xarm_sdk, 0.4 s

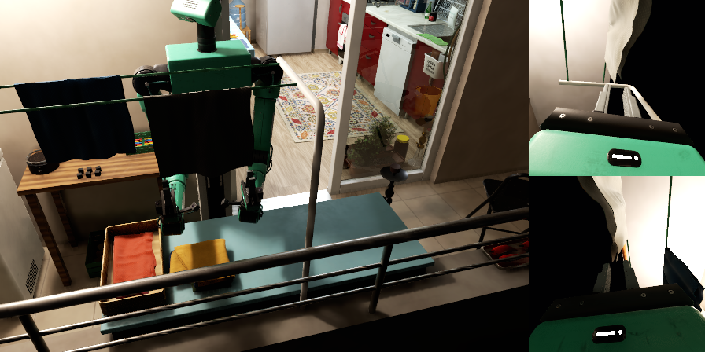R 571 -227 1231, 20 0 98, -98 0 20, 24. L 570 56 1223, 22 -1 98, 98 0 -22, 24. Base. Camera 1655 -185 2013, -79 21 -58, 25 97 1
right.set_servo_cartesian([570.8, -227.2, 1231.3, 11.4, 0.2, 90.2])
right.set_gripper_position(185)
left.set_servo_cartesian([569.9, 56.4, 1222.6, -12.5, 0.3, -90.2])
left.set_gripper_position(185)
base.move(0.0, 0.0, 0.0)

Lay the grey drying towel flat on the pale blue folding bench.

right.set_servo_cartesian([572.3, -221.7, 1253.4, 11.5, 0.2, 90.2])
left.set_servo_cartesian([566.7, 54.6, 1245.9, -12.4, 0.3, -90.3])
